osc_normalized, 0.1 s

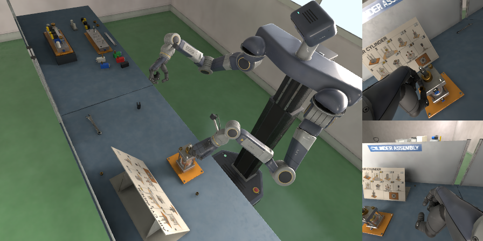R 484 -400 313, 11 60 -79, 98 -18 0, 9, tips 18 30 106, 18 64 108, 7 43 74, -10 40 66, -21 39 60. L 490 -38 149, -2 -21 -98, -99 11 -1, 3, tips 18 -34 106, 18 -58 108, 6 -45 63, -10 -43 56, -22 -42 51. Base. Camera 999 371 1122, -44 -48 -76, -82 57 11

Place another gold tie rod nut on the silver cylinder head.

[0.000, 0.000, 0.000, 0.000, 0.000, 0.000, 0.82, 0.000, 0.000, 0.000, 0.000, 0.000, 0.000, 0.000, 0.000, 0.000, 0.000, 0.000, 0.000, 0.000, 0.000, 0.000, 0.001, 0.000, 0.003, 0.000, 0.000, 0.000, 0.94, 0.000, 0.013, 0.003, -0.003, -0.019, 0.006, 0.000, 0.000, 0.000, 0.000, 0.000, 0.000, 0.000, 0.000, 0.000, 0.000, 0.000, 0.000]
